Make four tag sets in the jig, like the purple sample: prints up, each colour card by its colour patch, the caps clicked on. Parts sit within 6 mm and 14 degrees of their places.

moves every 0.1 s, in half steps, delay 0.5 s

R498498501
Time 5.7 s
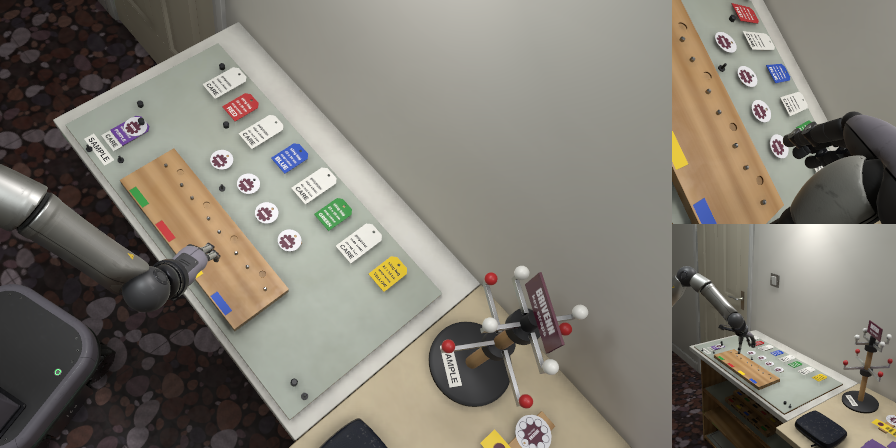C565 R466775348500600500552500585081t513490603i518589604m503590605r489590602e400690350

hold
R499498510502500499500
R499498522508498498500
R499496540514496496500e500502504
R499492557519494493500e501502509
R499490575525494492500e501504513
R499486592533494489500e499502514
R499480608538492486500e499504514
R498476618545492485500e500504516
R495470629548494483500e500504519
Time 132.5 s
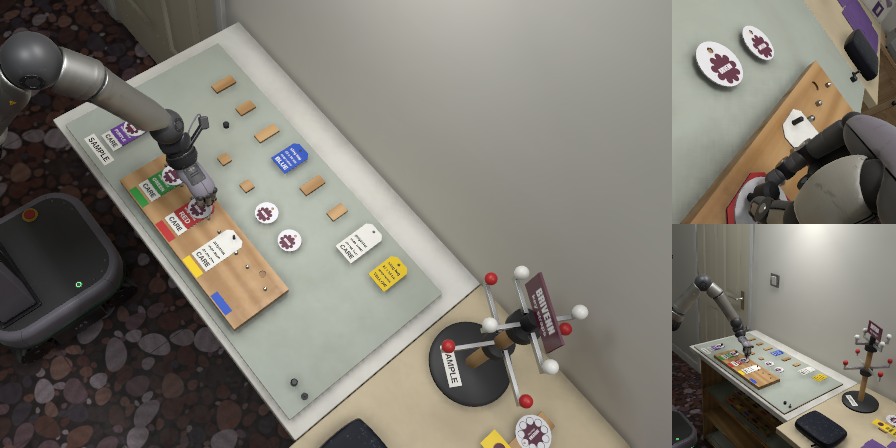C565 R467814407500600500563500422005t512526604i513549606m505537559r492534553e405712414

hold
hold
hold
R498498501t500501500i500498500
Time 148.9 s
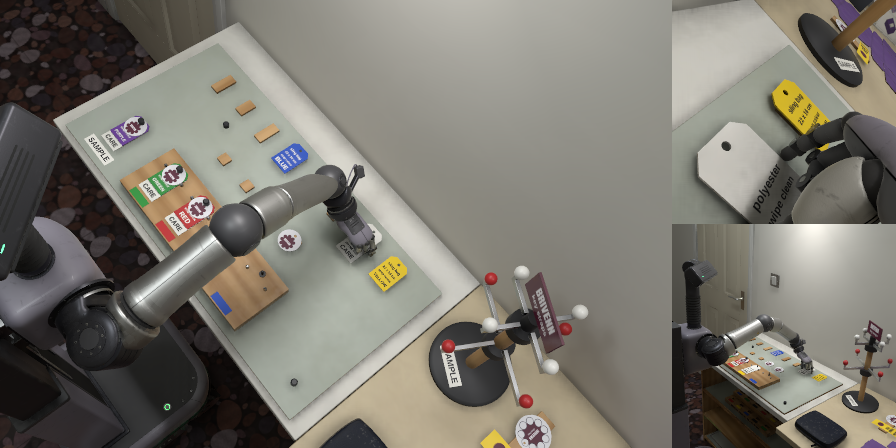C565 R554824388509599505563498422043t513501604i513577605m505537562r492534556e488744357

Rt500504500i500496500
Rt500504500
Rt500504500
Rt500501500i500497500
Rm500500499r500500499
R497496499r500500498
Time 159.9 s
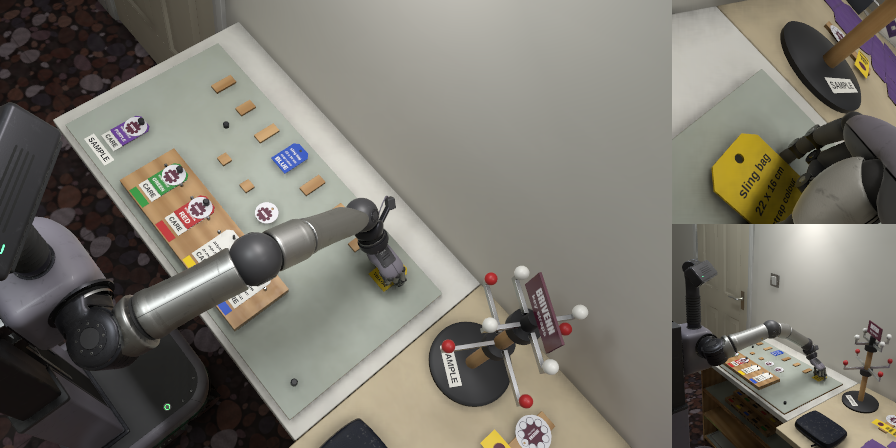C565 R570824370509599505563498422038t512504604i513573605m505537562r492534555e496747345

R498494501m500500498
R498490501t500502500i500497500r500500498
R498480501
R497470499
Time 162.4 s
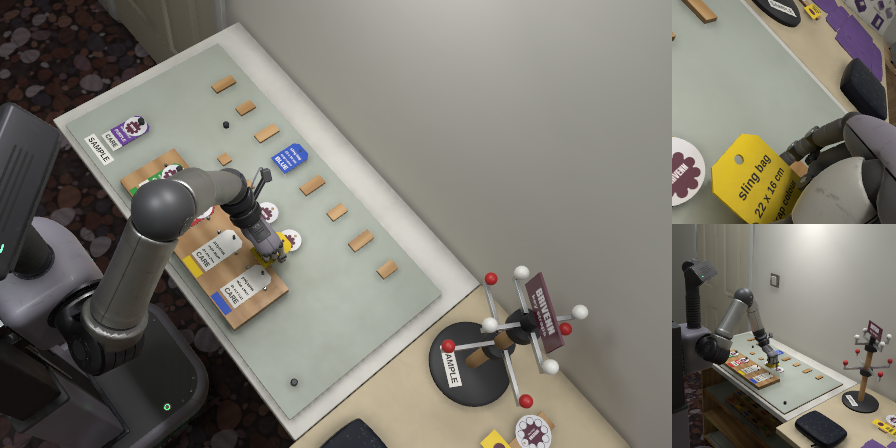C565 R501811377510599505563498422034t512506604i512570605m505537560r492534553e463710350

R460502503
hold
hold
R498500501501500502500
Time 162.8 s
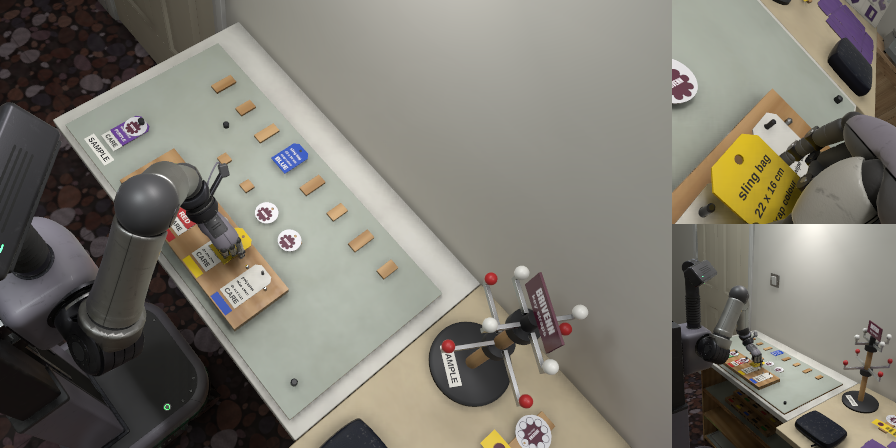C565 R481811378510599505563498422034t512506604i512570605m505537560r492534553e458709350

hold
hold
R507508508
R514516515
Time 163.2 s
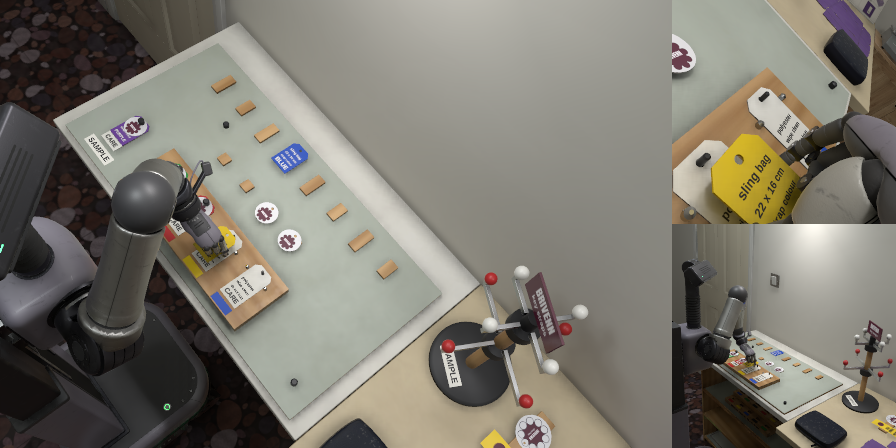C565 R474812379510599505563498422034t512506604i512570605m505537560r492534553e456709351

R517524517499500503500
R518526515
R513524506
R509520499
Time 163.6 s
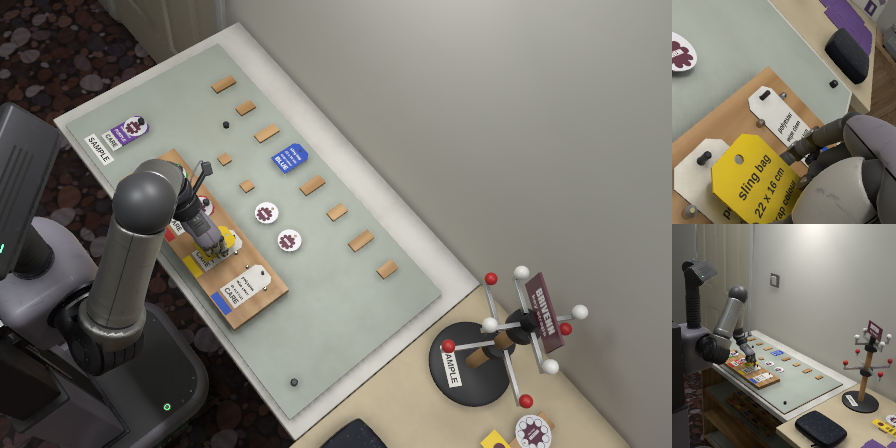C565 R474812379509599505563499422034t512506604i512570605m505537560r492534553e457709351

R502518496
R499516498
hold
hold
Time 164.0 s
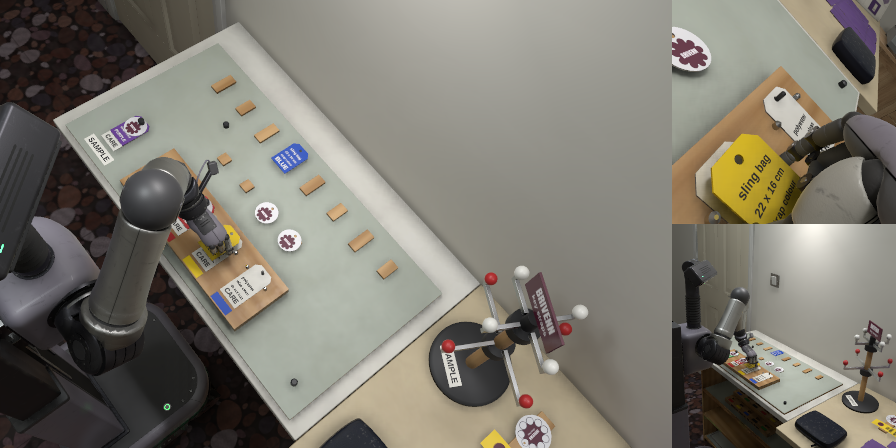C565 R476815381508600505563499422034t512506604i512570605m505537560r492534553e459711354

hold
R500500500
hold
hold
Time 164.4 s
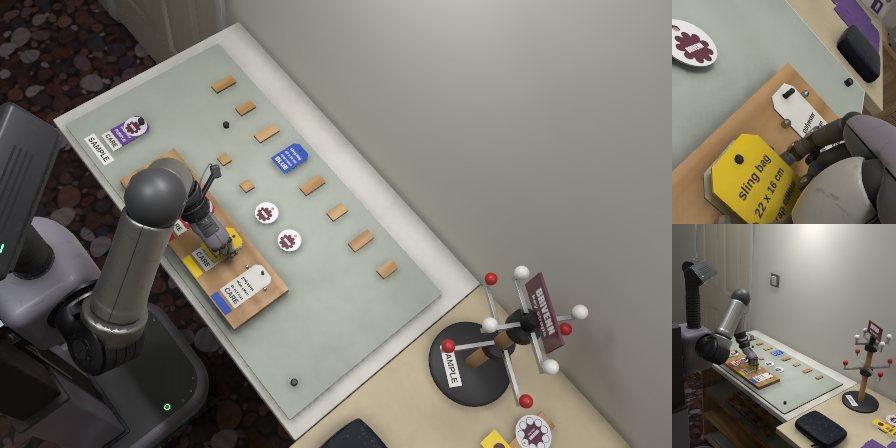C565 R477818381508600505563499422034t512506604i512570605m505537560r492534553e460713356

hold
hold
R500500500
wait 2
Rt500501500i500499500
R500498500t501500500i500500501
Rt500498500i500502500
R500496500t500497500i500503500
R500490500t500496500i500504499
R500482500t500496500i500506500m500500501r500500501
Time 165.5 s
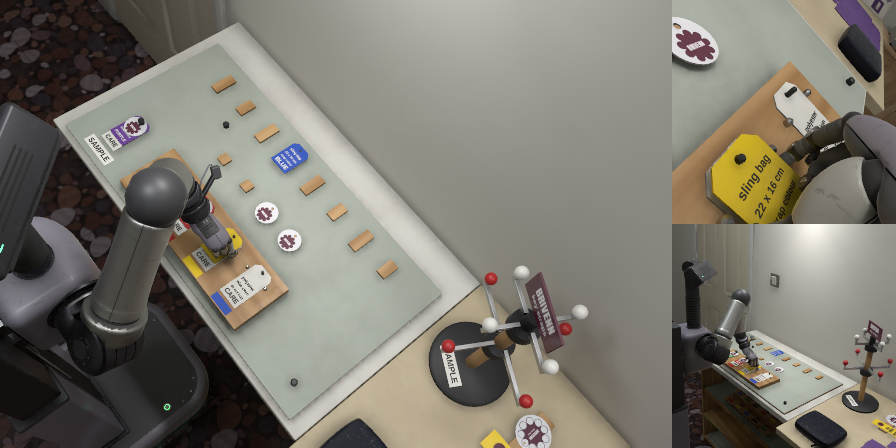C565 R477819381508600505563499422034t512506604i512570605m505537560r492534553e460714356

R498472501t500498500
R502464503500498500500r500500502
R520460521498486501500m500500501
R540462544495474503500e509496488
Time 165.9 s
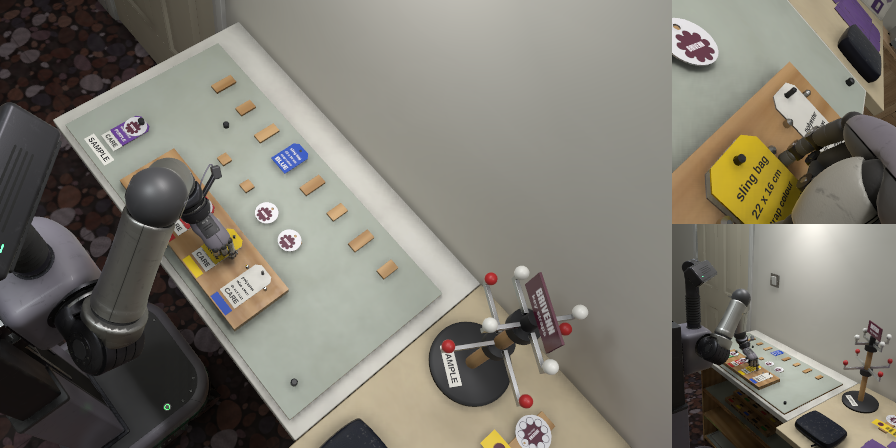C565 R477819381508600505563499422037t512504604i512572606m505537560r492534553e460714356

R566470568493462504500m500500501
R582482586490456503500
R592496594490452503500
R592506594490452503500
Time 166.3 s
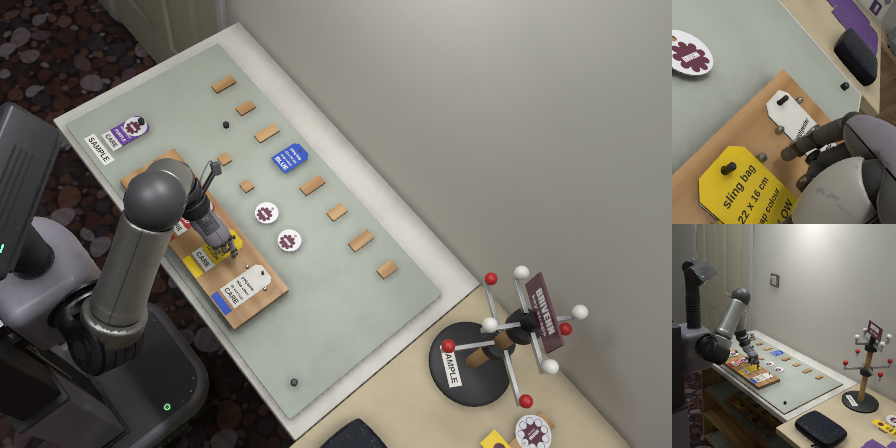C565 R478815381508600505563499422043t512501604i512577606m505537561r492534555e460712354

R577520578493458504500
R557528557495466503500
R532526534498478501500
hold
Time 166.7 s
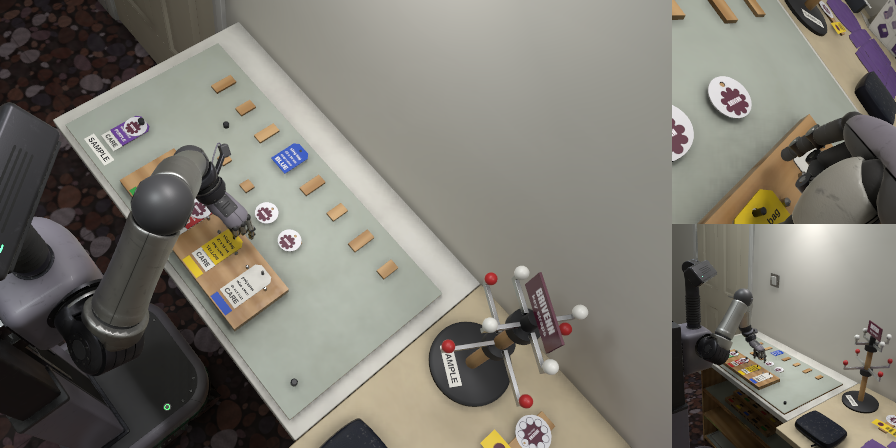C565 R487810391505600503577498436043t512501604i512577606m505536562r492534555e463712353

hold
hold
hold
R500514500
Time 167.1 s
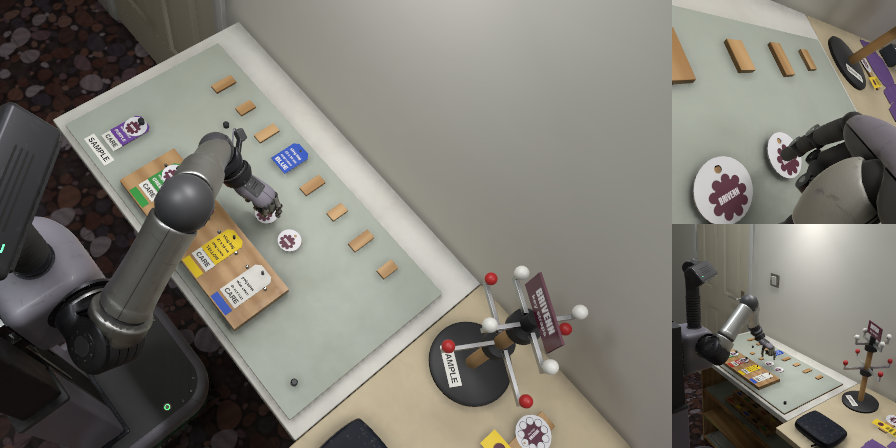C565 R499813403502600499589498455043t512501604i512577606m505536562r492534555e469720357

R500530500e498514515
R500542500
R500546500
R498538501
R499530498
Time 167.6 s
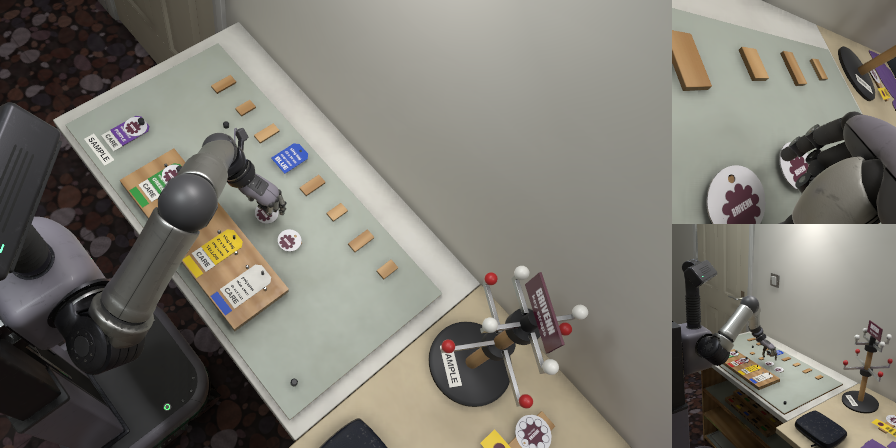C565 R500815404502600499591498458043t512501604i512577606m505536562r492534555e470722358

R497518499
R497510499
hold
hold
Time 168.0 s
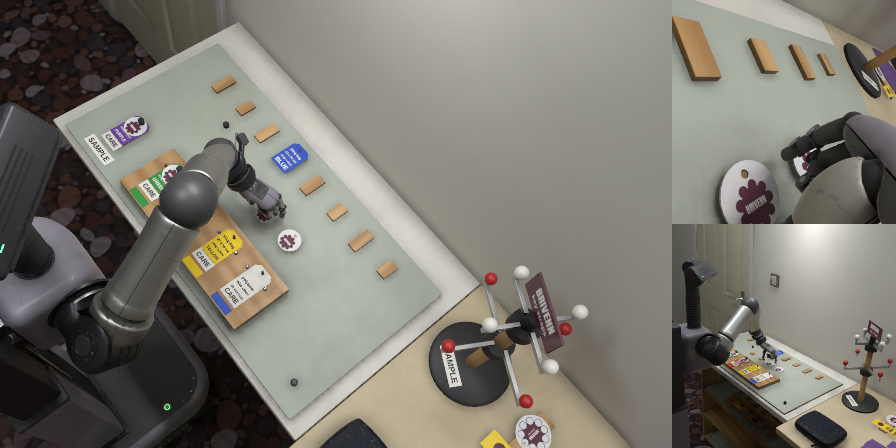C565 R501820405502600499591498458043t512501604i512577606m505536562r492534555e470724361

hold
Rt500505500i500497500
Rt500506500i500491500
Ri500496500
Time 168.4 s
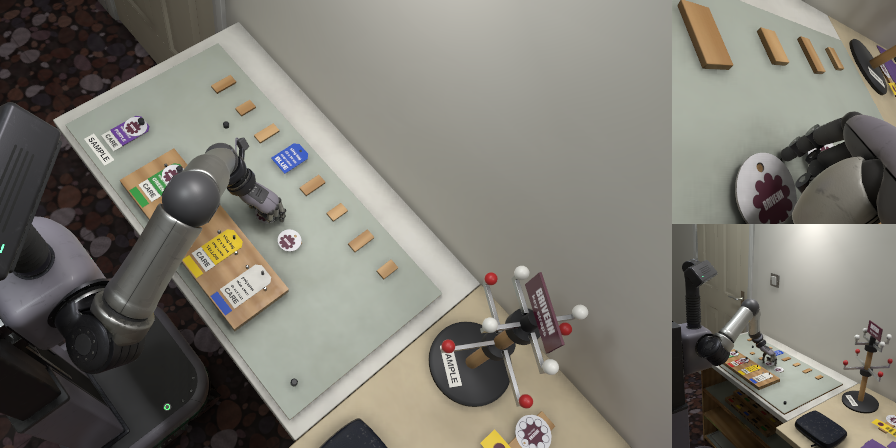C565 R501824404502600499590498457043t512501604i512577606m505536562r492534555e471727362

Rt500505500i500497500
Rt500501501
Ri500498500m500500499r500500499
R500498500t500501500
R500494500m500500498
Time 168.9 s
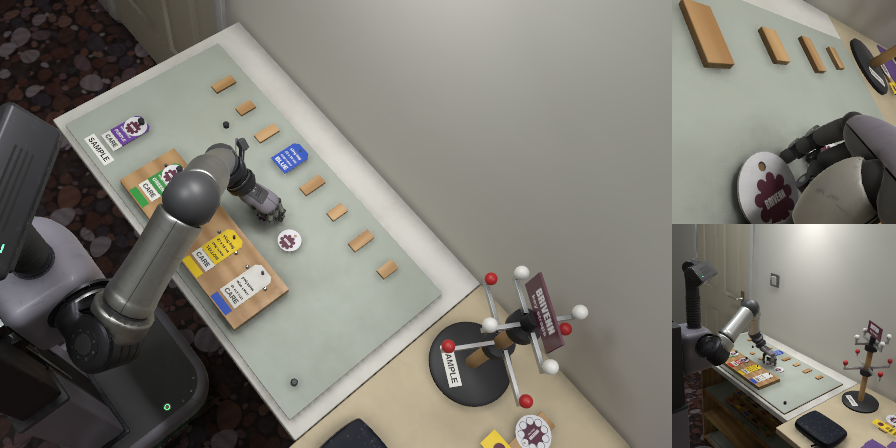C565 R500824405502600499590498457036t512506604i512572606m505536562r492534555e471727363

R498488501r500500499
R498476501
R497466499
R495452496t500502500
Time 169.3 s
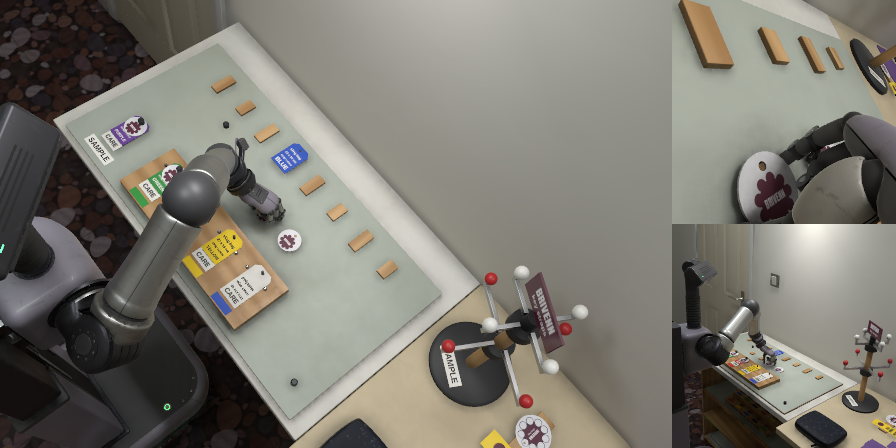C565 R501824404502600499590498457034t512507605i512572606m505537562r492534555e471727363

R489440490
R476432475
R455432457i500498500e472438454
R437446438e466436451
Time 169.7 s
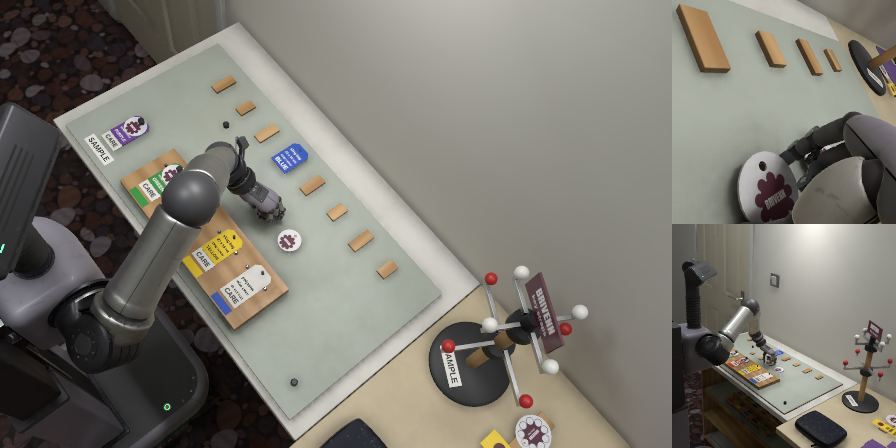C565 R501822405502600499590498457034t512507604i512571606m505537560r492534554e470726362

R424466424e461440451
R420484422e463450457
R424494424
R437496438
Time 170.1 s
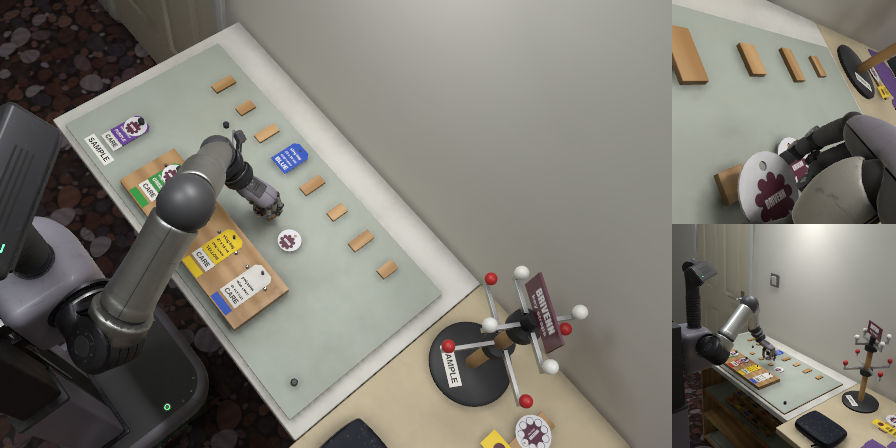C565 R499813403502600499591498458034t512507604i512572606m505537560r492534554e469721358

R451498450i501498500
R470498469
R484500484
hold
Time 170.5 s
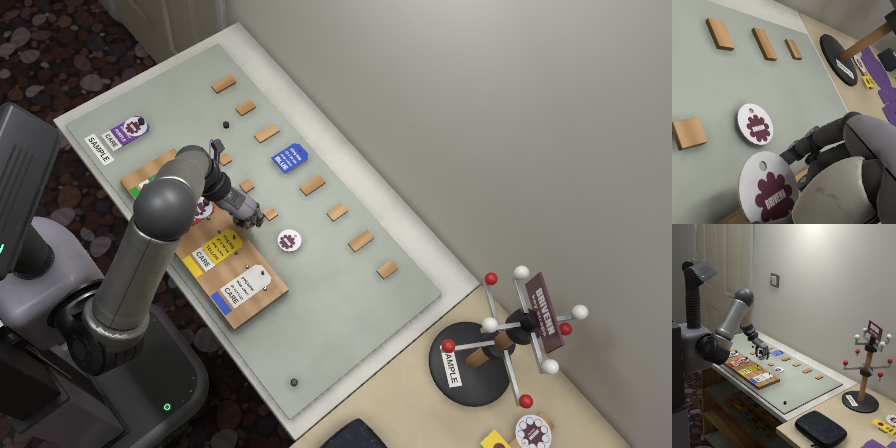C565 R488808391502600500591498458034t512507604i512571605m505537560r492534554e464711350

hold
hold
R498518504496502505500
R497534507493502509500
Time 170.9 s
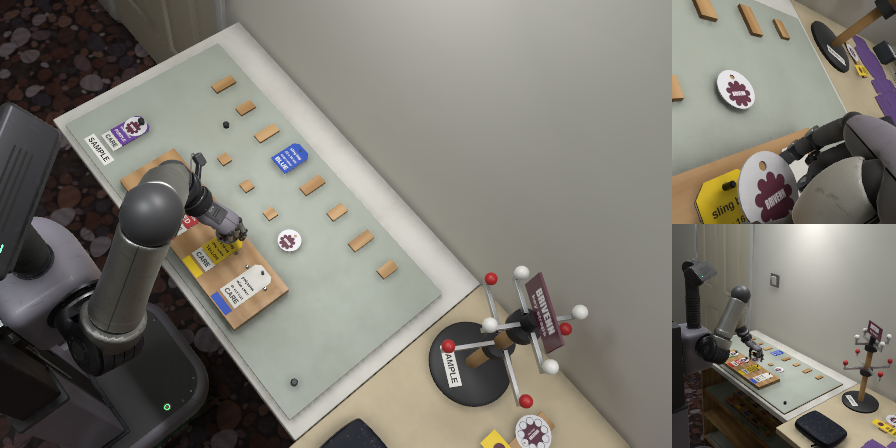C565 R480808384502600500591498458034t512507604i513571605m505537560r492534554e460707346

R499546505493502511500
R500546504495502510500
R502536499
R503526493
R501518495
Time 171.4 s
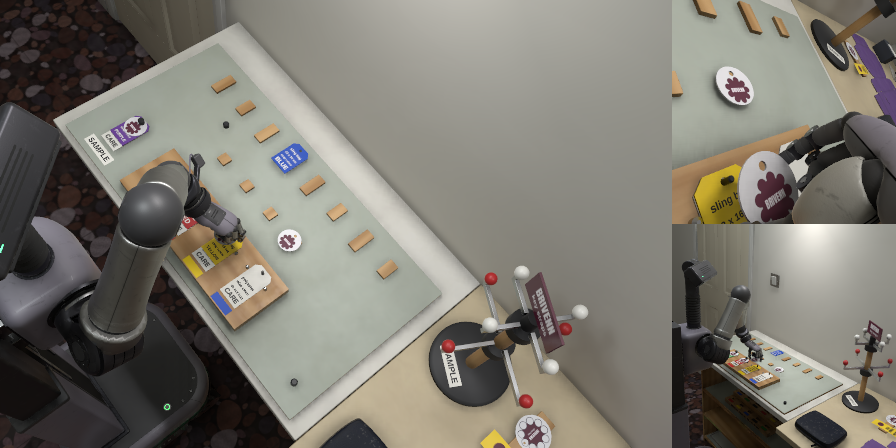C565 R480808384502600499590498457034t512507604i513571605m505537560r492534554e460707346

R501516497
hold
hold
hold
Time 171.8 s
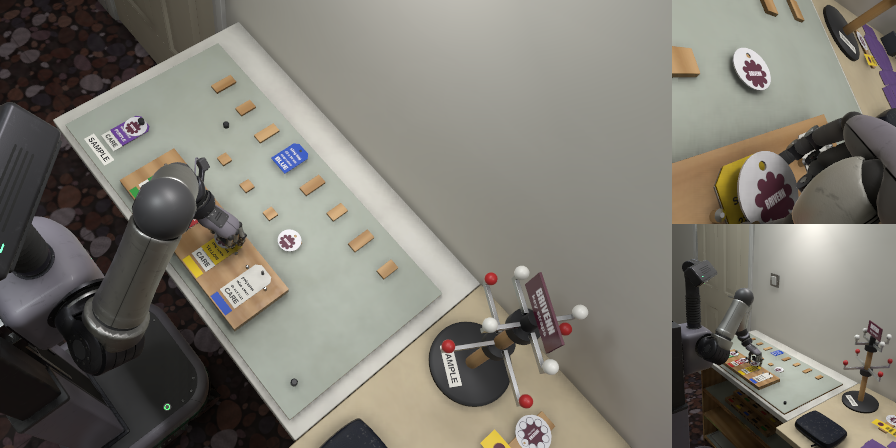C565 R480815384496600496590501456034t512507604i513571605m505537560r492534554e464711351

hold
Rt501501500i500499500
R498498501t501500500i500500501
Rt500498500i500502500
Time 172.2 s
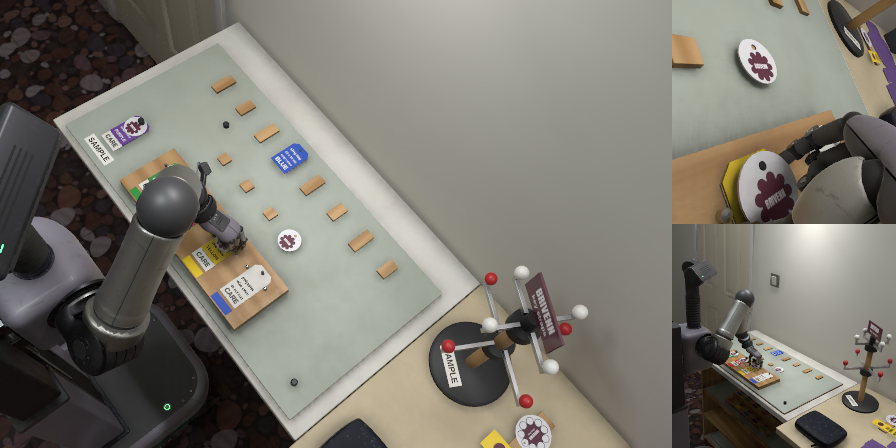C565 R480818383496600496590502456034t512507604i513571605m505537560r492534554e464713352

R498496501t499497500i500503500
R500490500t499496500i500504500
R500484500t500496500i500504500
R499476498m500500501r500500501e493486485
R501470502e494486483
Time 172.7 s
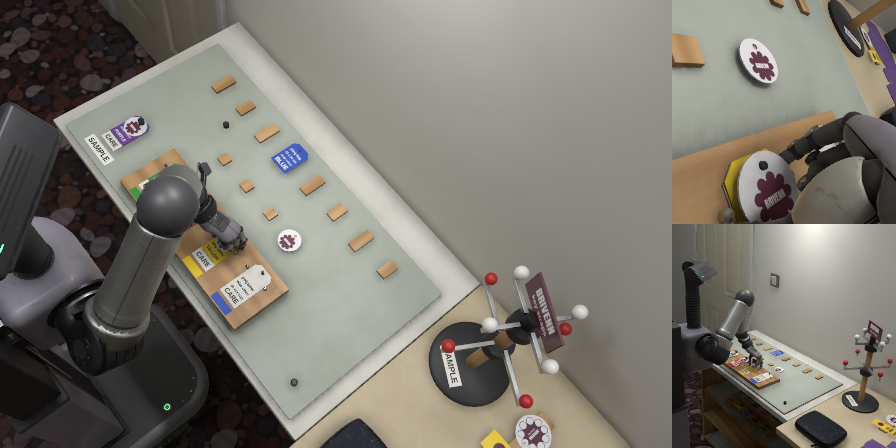C565 R480818384496600496590502456034t513507604i513572606m505537560r492534554e464713352

R522464517500508500500m500500502e502492487
R546464538501518497500r500500501
R575472560501528497500
R596482578502534496500
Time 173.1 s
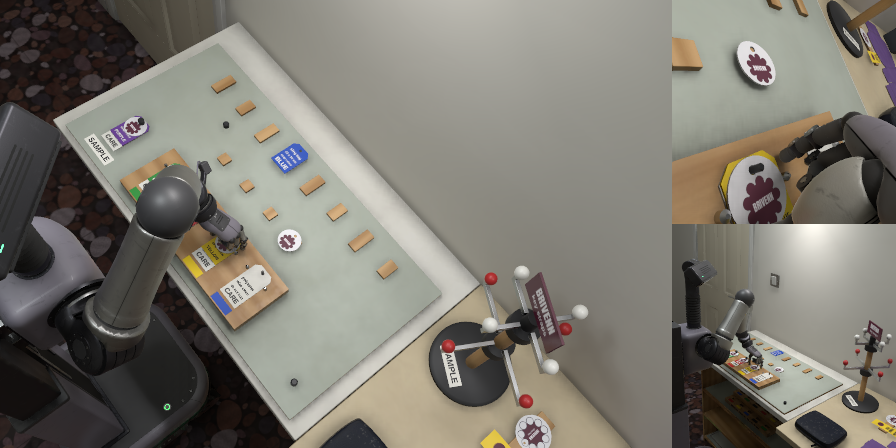C565 R480817384496600496590502456040t512503604i513576606m505537560r492534554e464712352

R608490587502538496500
R613496591504538495500
R611498588504538495500
R606498583503536493500
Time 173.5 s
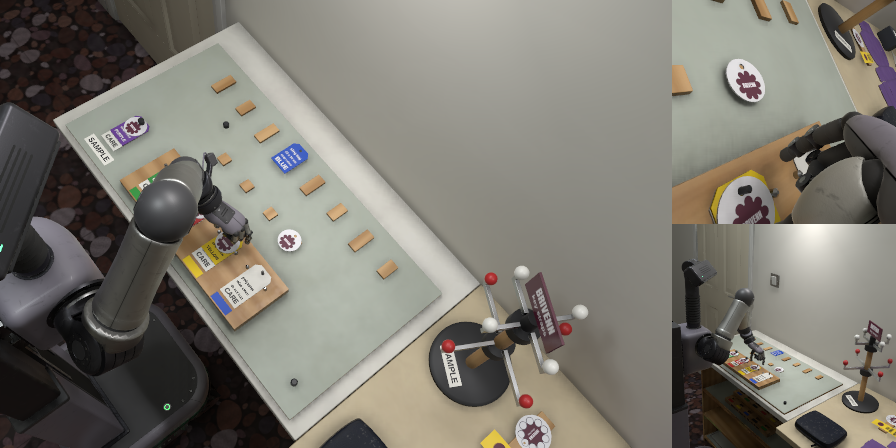C565 R484811387496600496588502452042t513502604i513576606m505536562r492534555e464711349

R589498570504530495500
R571498556504524495500
R544498534
R522498517502508496500
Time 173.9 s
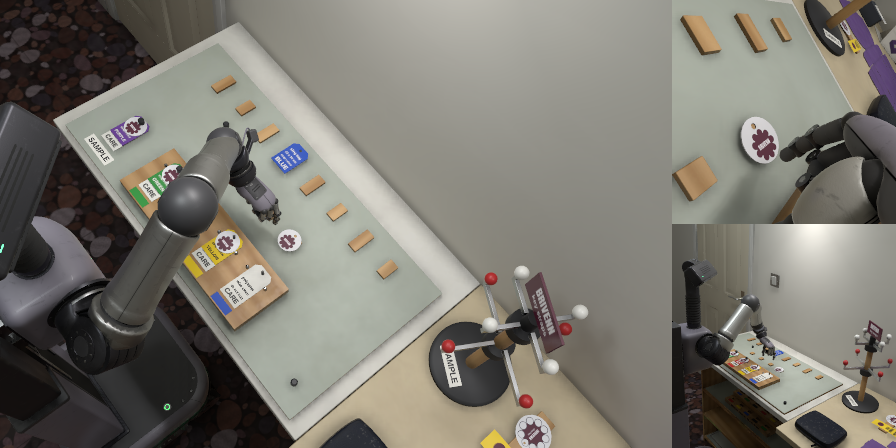C565 R500810400497600498576501435042t513502604i513576606m505536562r492534555e471719356

hold
hold
hold
R498498501500500500500
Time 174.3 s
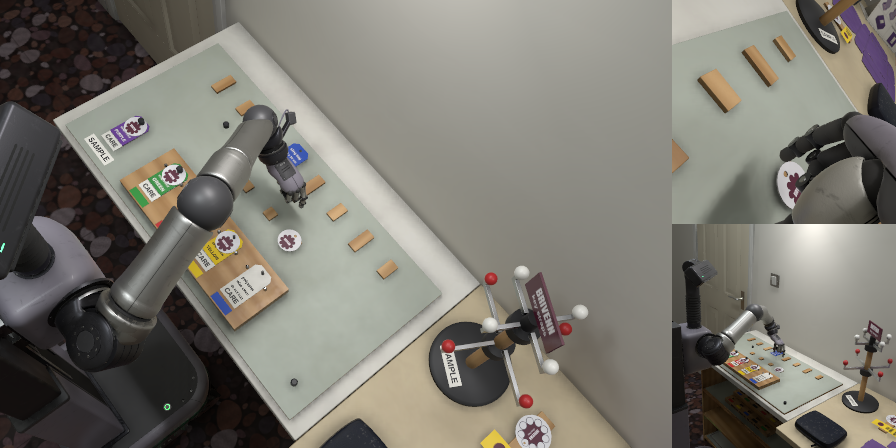C565 R515810411499600499564500424042t513502604i513576606m505536562r492534555e475733364

hold
R497498499
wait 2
B500503500
B500512500
B500525500
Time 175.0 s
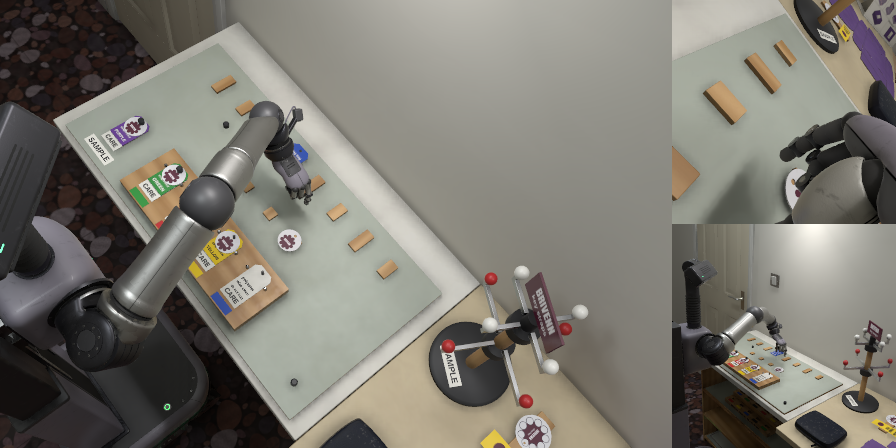C565 R516810412500600500563500422042t513502604i513576606m505536562r492534555e476737366

B500538500
B499548500
B499557500
B499563500
B499566500
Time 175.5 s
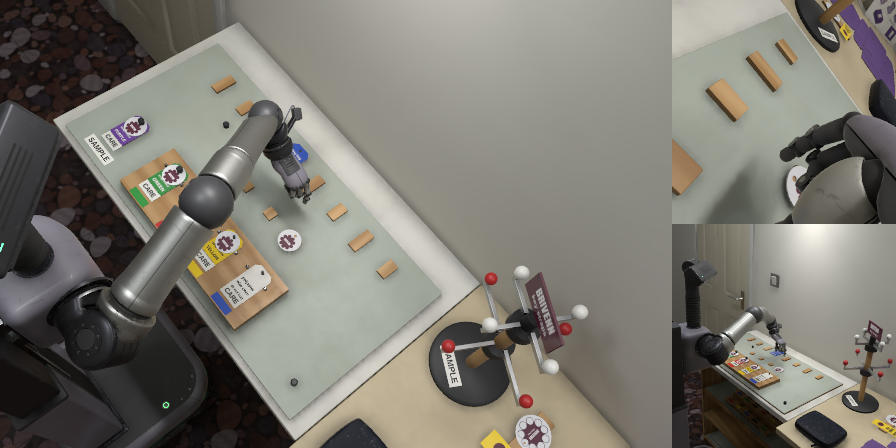C565 R515810414499600500563501422042t513502604i513576606m505536562r492534555e475737367

B499566501
B500563501
B500558500
B500550500
